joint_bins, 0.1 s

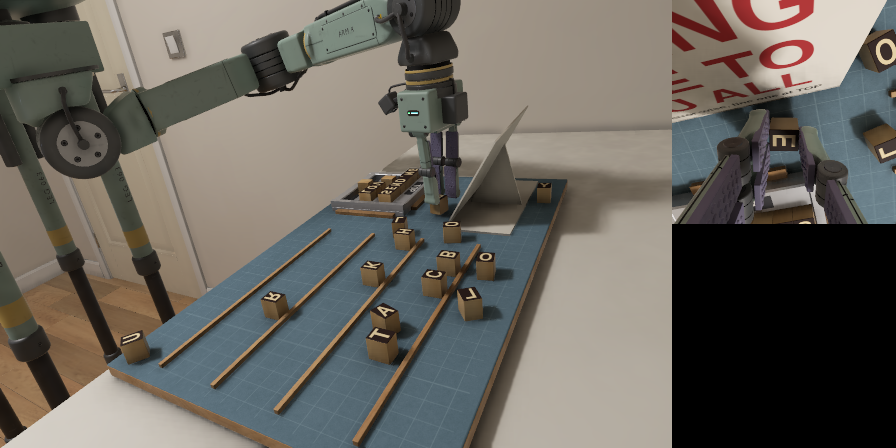R joints -57 99 84 89 -99 -96 -9, 769 120 60, 0 0 -100, -40 -92 0, 21. Torso joints 583. Base. Camera 893 -506 295, -40 83 -39, 92 36 -16

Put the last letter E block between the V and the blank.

127 131 125 128 125 125 136 28 128 128 128 128
